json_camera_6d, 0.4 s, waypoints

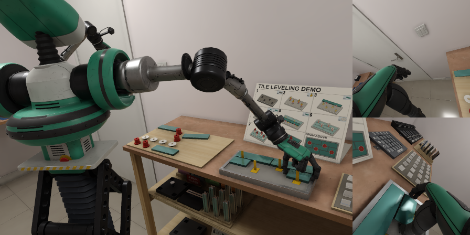R 436 198 851, 16 95 28, 76 6 -64, 74, tips 15 0 124, 24 89 125, 6 89 125, -10 42 56, -22 40 51. L -361 -287 1322, 13 94 33, -18 35 -92, 96, tips 15 12 123, 21 -106 124, 4 -106 125, -13 -107 122, -28 -104 102. Base. Camera 1412, -13 -93 -33
{"right": {"position": [0.436, 0.198, 0.851], "rotation": [0.627, -0.312, 0.714, 0.763, 0.060, -0.644], "gripper": 0.074, "thumb": [0.015, 0.000, 0.124], "index": [0.024, 0.089, 0.125], "middle": [0.006, 0.089, 0.125], "ring": [-0.010, 0.042, 0.056], "little": [-0.022, 0.040, 0.051]}, "left": {"position": [-0.361, -0.287, 1.322], "rotation": [0.975, -0.066, -0.214, -0.178, 0.348, -0.920], "gripper": 0.096, "thumb": [0.015, 0.012, 0.123], "index": [0.021, -0.106, 0.124], "middle": [0.004, -0.106, 0.125], "ring": [-0.013, -0.107, 0.122], "little": [-0.028, -0.104, 0.102]}, "base": [0.000, 0.000, 0.000]}

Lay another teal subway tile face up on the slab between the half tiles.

{"right": {"position": [0.436, 0.198, 0.851], "rotation": [0.627, -0.312, 0.714, 0.763, 0.061, -0.644], "gripper": 0.080, "thumb": [0.015, 0.000, 0.124], "index": [0.024, 0.094, 0.125], "middle": [0.006, 0.094, 0.125], "ring": [-0.010, 0.041, 0.065], "little": [-0.021, 0.039, 0.056]}, "left": {"position": [-0.361, -0.287, 1.323], "rotation": [0.975, -0.066, -0.214, -0.178, 0.348, -0.920], "gripper": 0.096, "thumb": [0.015, 0.012, 0.123], "index": [0.021, -0.106, 0.124], "middle": [0.004, -0.106, 0.125], "ring": [-0.013, -0.107, 0.122], "little": [-0.028, -0.104, 0.102]}, "base": [0.000, 0.000, 0.000]}
